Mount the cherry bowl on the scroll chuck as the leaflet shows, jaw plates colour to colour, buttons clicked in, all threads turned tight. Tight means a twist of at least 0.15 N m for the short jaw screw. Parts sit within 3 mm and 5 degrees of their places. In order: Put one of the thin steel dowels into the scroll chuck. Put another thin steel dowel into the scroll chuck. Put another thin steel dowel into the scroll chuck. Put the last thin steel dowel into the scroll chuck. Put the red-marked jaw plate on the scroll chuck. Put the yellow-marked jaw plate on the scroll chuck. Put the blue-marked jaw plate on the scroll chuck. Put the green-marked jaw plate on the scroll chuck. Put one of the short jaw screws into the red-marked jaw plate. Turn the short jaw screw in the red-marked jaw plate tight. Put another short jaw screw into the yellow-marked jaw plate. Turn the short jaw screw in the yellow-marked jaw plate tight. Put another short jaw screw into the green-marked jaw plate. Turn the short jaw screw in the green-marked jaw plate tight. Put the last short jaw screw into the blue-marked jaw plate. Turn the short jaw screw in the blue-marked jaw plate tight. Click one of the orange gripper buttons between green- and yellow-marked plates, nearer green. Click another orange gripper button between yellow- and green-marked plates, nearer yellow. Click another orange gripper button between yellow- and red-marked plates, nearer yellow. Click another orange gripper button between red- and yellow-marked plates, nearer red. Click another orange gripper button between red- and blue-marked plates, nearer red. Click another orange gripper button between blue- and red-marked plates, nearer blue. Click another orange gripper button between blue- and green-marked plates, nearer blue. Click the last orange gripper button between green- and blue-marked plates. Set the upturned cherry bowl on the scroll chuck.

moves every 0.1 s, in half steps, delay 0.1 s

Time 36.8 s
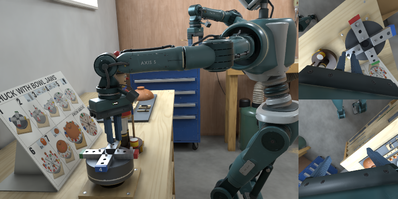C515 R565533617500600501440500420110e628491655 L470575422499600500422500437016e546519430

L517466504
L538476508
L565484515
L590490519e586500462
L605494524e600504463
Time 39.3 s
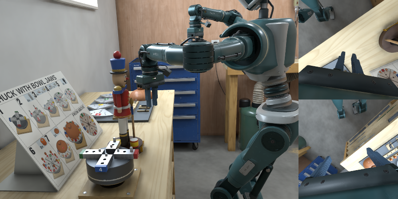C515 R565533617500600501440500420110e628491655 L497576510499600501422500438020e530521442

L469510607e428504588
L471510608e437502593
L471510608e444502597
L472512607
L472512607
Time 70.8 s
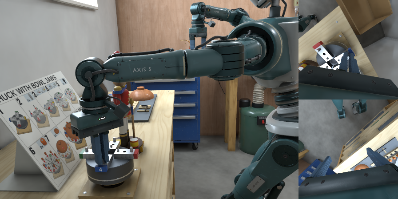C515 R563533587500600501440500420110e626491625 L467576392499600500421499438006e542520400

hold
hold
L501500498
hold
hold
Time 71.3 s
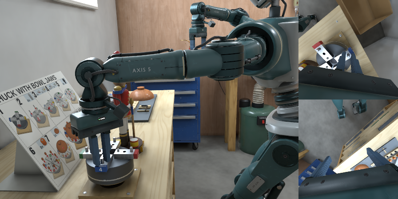C515 R563533587500600501440500420110e626491625 L467576392499600500421499438016e542520400

hold
L500482500
L503466503500502500540
L513464513500510500540
L527476527500524500540
L549486548502544501540e550504471
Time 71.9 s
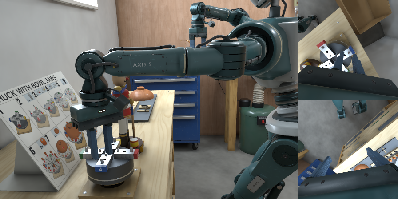C515 R563533587500600501440500420110e626491625 L468570394499600500418499442035e545519398

L568494566502562501540
L577498576502570501540
L579498580502574501540
L581498584502576501535
L581498584500576503500e551506485
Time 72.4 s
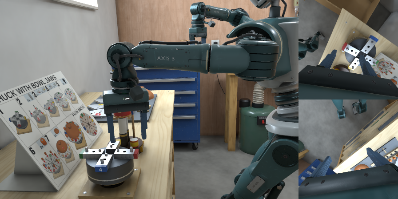C515 R563533587500600501440500420110e626491625 L486569411497600501400497496080e561519391

L581498584500576503500e546508488
L581498581502576501500e540506492
L582500583502576501500e533504494
L582500583500576503500e527504496
L578498582499574504500e518504497
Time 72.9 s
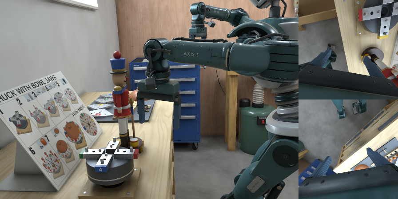C515 R563533587500600501440500420110e626492625 L507568433495600503420495559102e572521389

L574500576499570502500e508504499
L560500562499558502500e500504500
L544500547500542500500
L527500530500526500500
L514500517500514500500
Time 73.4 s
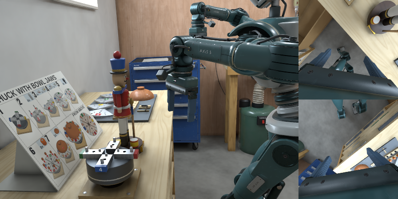C515 R563533587500600501440500420110e626491625 L523568449494600503459495591102e572521389

hold
L502500501
hold
hold
B503498498
B510493492
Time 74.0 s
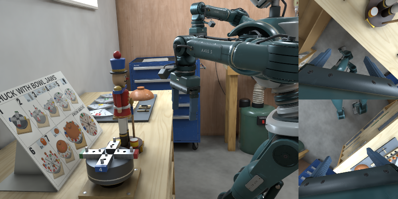C515 R563533587500600501440500420110e626491625 L524568450494600503462495593102e572521389

B520486483
L499500504500502500500 B530478473
B538471466
B544467461
B547464459
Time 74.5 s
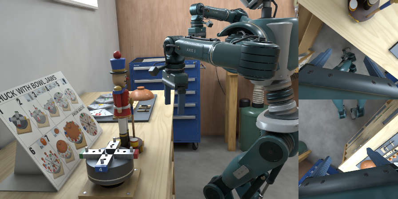C515 R565533608500600501433501426110e633491644 L515568475495600504471494596102e556521414

B548463458
B546465459
B542469462
B535474468
B526480477
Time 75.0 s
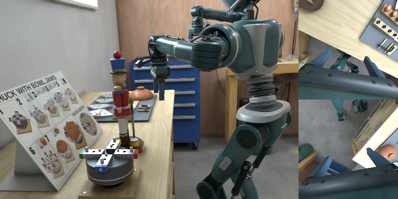C515 R574533645500600500423500436110e645491669 L505568521495600505485495599102e537521453

B516487486
B507495494
hold
hold
hold
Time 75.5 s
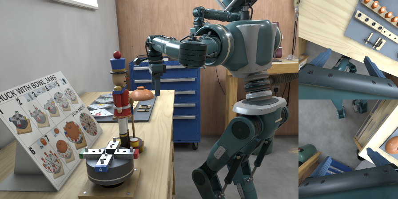C515 R577533654500600501421500439110e648491674 L504568532496600505489494599102e534521460

hold
hold
hold
L497500500
L482504506500502500500
L463510511500504500500
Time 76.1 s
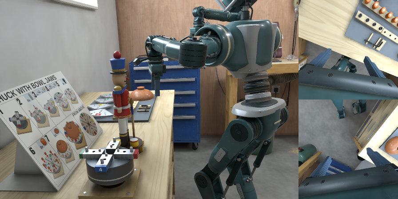C515 R577533654500600501421500439110e648491674 L502568533495600505489494599102e533521461

L435518519500506503500
L412524526500508503500
L397526532500510503500
L392526534500512503500
L392528534499512504500
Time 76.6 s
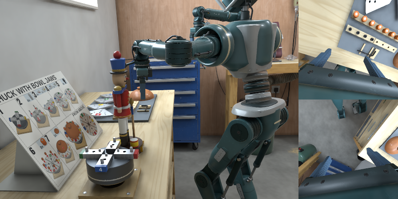C515 R577533654500600501421500439110e648491674 L480574539495600506497494600102e518519470

L392528534501512506500
L391528532501512506500
L391526532502510504500
L391526532500510503500
L394526532499510504500
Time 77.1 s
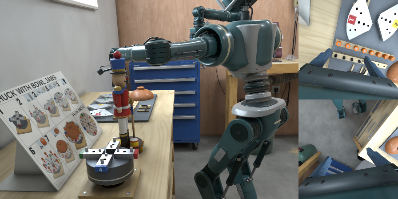C515 R577533654500600501421500439110e648491674 L452581548492600506507494600102e502521485

L406524529501510506500
L421524524501508506500
L449526515500506503500
L472530508
L490526502
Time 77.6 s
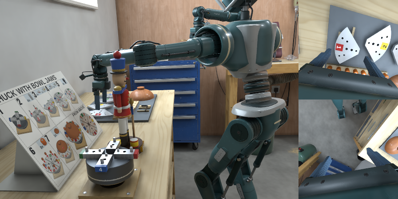C515 R577533654500600501421500439110e648491674 L435588553491599507514495599102e494523498

L497518500
hold
hold
hold
hold
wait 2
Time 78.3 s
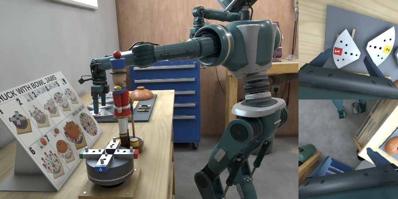C515 R577533654500600501421500439110e648491674 L435590553490599507514495599102e494524499

hold
L501500498
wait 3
L498510496
L495522493
L495526493e497500503
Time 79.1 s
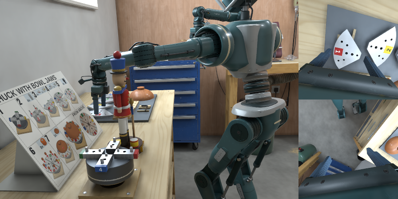C515 R577533654500600501421500439110e648491674 L434592552490599507514495599102e494524499

L497524497e500498503
L500516500e497498503
L502512501
L500504500
hold
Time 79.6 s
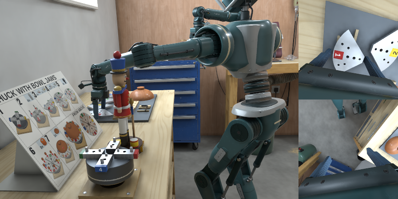C515 R577533654500600501421500439110e648491674 L434596552490599507514495599102e494524500

L501500498500498500460
L500500500500498500460
L500500500500500500460
L500500500500500500460
L500500500500500500490
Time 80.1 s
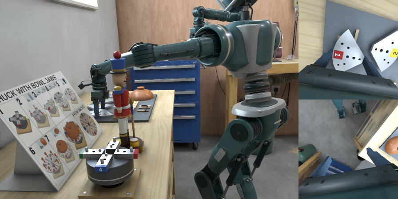C515 R577533654500600501421500439110e648491674 L434596552490599507513495599088e494524499

L500500500500500500490
L500500500500500500490
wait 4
L500482500
L501464498
L508454496
L522454489
L547462477500496500500
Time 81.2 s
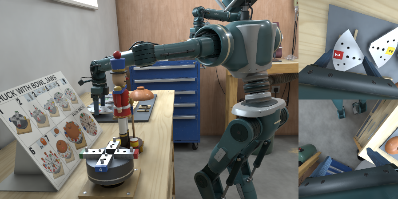C515 R577533654500600501421500439110e648491674 L436588551490599507513495599088e496522496

L572470463500494497500
L589474454500494497500
L598472453500494497500
L602472451498492496500
L601472449498492496500e567496431
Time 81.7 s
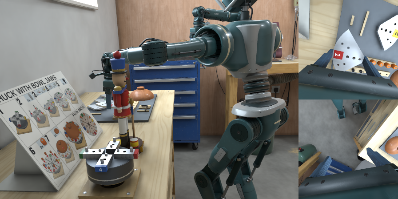C515 R577533654500600501421500439110e648491674 L456582541491599506508495600088e509520477

L601474449499492494500e573500436
L603474450499494494500e579502438
L603472450498494496500
L600472450500492497500
L600474450500492497500
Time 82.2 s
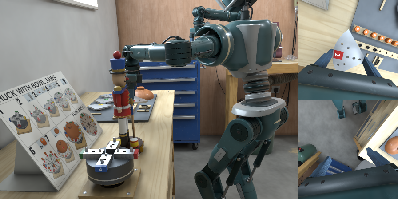C515 R577533654500600501421500439110e648491674 L484574527493600505500495600088e530519462

L596474452498492496500e597502460
L584478457498494496500
L568482468
L547488477500498497500
L529492487500498497500
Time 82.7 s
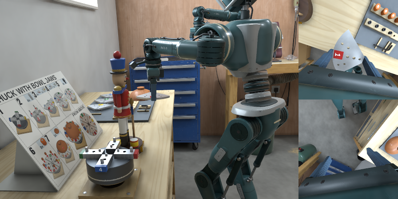C515 R577533654500600501421500439110e648491674 L504569517494600504496496600088e552519455

L512496495
L504498498
hold
hold
B499501501
B492504510
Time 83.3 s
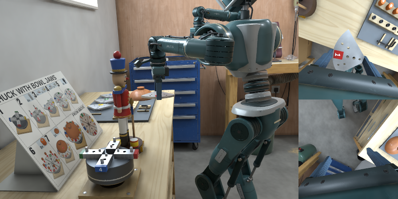C515 R577533654500600501421500439110e648491674 L506569516495600504495496600088e554519455

B479510525
B464516542
L501500493 B453521555
B448522561
B450522559
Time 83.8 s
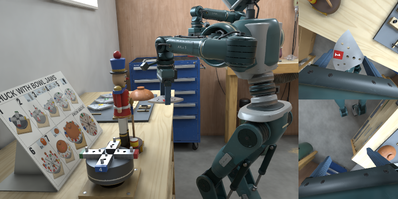C515 R569533631500600501429500429110e635491658 L516569485495600503482496598088e575519427

B458519550
B470514536
B485506518
hold
hold
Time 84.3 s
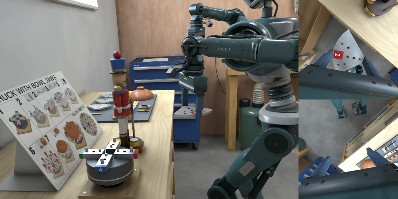C515 R565533606500600501440501420110e628491645 L532569455494600503469495595088e594519409

hold
hold
hold
hold
hold
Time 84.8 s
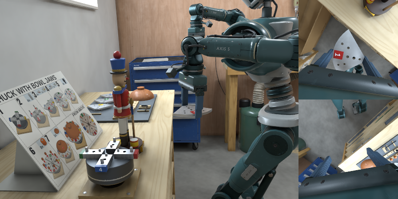C515 R564533607500600501439500421110e628491645 L531569456495600502469496595088e593519409

hold
L487500487500492500500
L473498473501482498500
L454498452501468498500
L438498437500458497500e471496497
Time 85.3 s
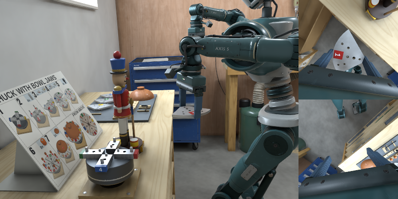C515 R564533607500600501439500421110e628491645 L526569451495600503458496591088e592518409

L429500426500452497500e464502496
L425500421500450497500
L425498421500450497500
L424498420500448497500
L422498421498448499500e446502503
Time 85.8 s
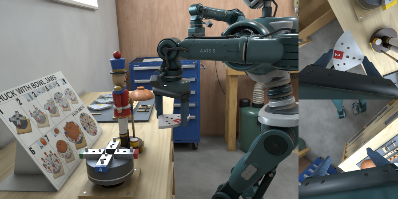C515 R564533607500600501439500421110e628491645 L507569431498600502423497563088e580517409

L424498420498448499500
L425498421498448499500
L426498424498450499500
L434500433498456499500
L446502446498464499500
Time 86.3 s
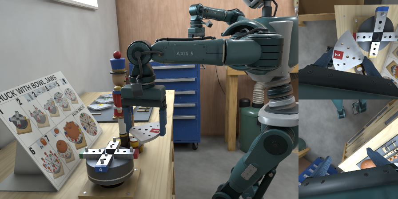C515 R564533607500600501439500421110e628491645 L490569412499600502404499527088e564517411

L465508464497476500500
L481514479497488500500
L492516491
L498514499500498500500
hold
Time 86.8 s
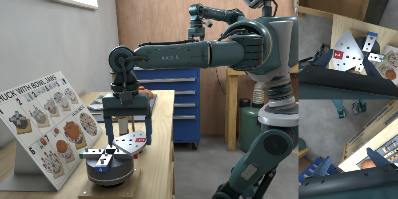C515 R564533607500600501439500421110e628491645 L483572405500600501401500512088e558517413

hold
L500498500
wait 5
L499500502
hold
hold
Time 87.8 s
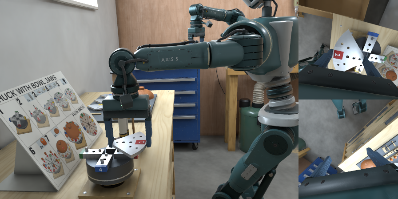C515 R564533607500600501439500421110e628491645 L483573406500600501401500512088e558517413

L502498501
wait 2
L501500498
L501502498
L501504498
L501506498500502500500
L501506498
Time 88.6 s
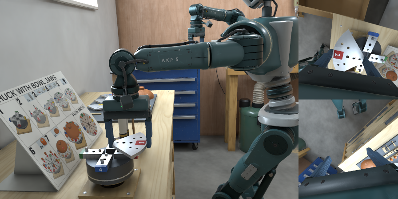C515 R564533607500600501439500421110e628491645 L483573405500600501401500512088e558517413

L500508500
L500510500
L499512502
L500512500
L500512500
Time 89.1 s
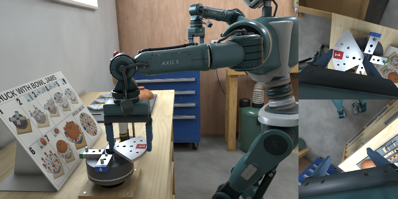C515 R564533607500600501439500421110e628491645 L483576405500600500401499512088e558517413

hold
hold
L500502500500500500510
hold
hold
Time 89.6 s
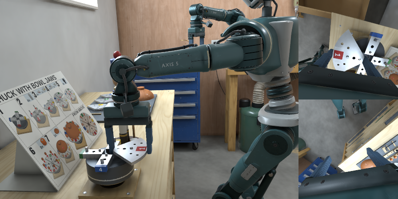C515 R564533607500600501439500421110e628491645 L483577405500600500401500512097e558517413

hold
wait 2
L500482500e506506499
L502464501500498500504
L510458510500496500500
L521466522500494500500
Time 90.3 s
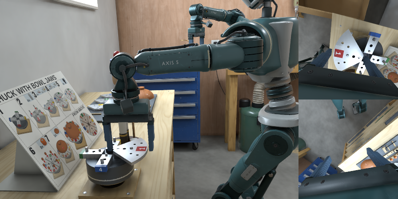C515 R564533607500600501439500421110e628491645 L483573405500600500401499511102e559518413

L541480544500488500500
L562490563501480498500
L574496576501476498500
L581496581500476500500e570502487
L582498586500474500500e567504490
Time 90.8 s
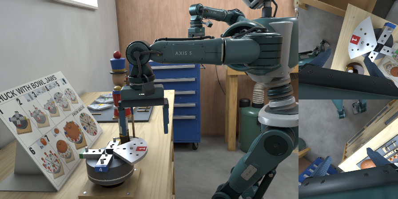C515 R564533607500600501439500421110e628491645 L497569420500600500400500497102e574516409

L582498586501474498500e559504494
L582500586501474498500e551500498
L582500586501474498500e547498500
L582500586501474498500e537496502
L576500580501476498500e530500501
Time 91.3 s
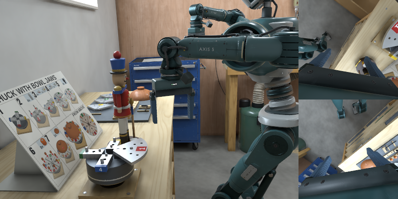C515 R564533607500600501439500421110e628491645 L518568442499600500403499474102e587516409

L562500566501480498500e520502501
L546500551501484498500
L530500532501490498500
L518502520
hold
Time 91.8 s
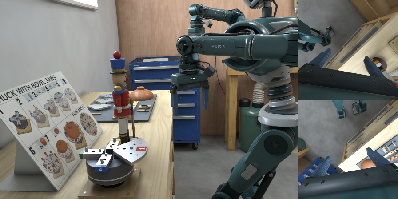C515 R564533607500600501439500421110e628491645 L531568456500600500408500460102e590516409

L502500501
L500500500500498500500
hold
hold
B501500499
